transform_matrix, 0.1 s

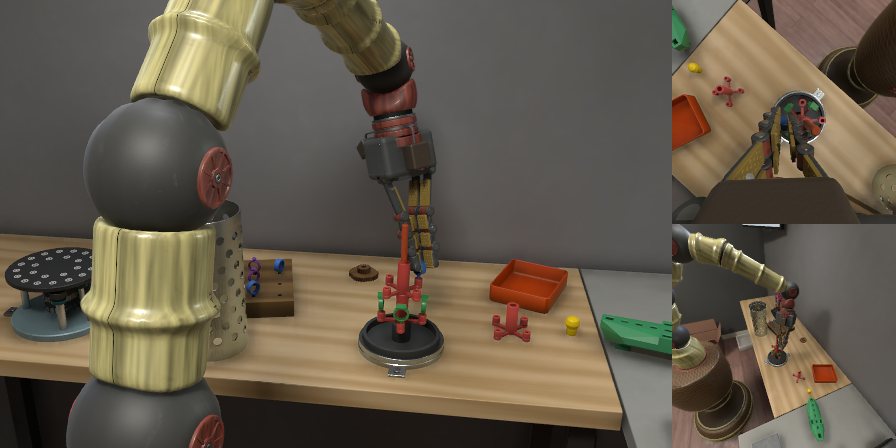R 458 -350 138, -28 -15 -95, -45 89 -1, 8. Base. Camera -527 -82 606, 91 -14 -38, -15 -99 0
matrix: -0.848 -0.454 -0.276 0.458 -0.429 0.891 -0.146 -0.350 0.312 -0.005 -0.950 0.138; gripper: 0.008
base: 0.000 0.000 0.000

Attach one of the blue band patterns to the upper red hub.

matrix: -0.847 -0.453 -0.277 0.458 -0.430 0.891 -0.144 -0.349 0.312 -0.003 -0.950 0.130; gripper: 0.000
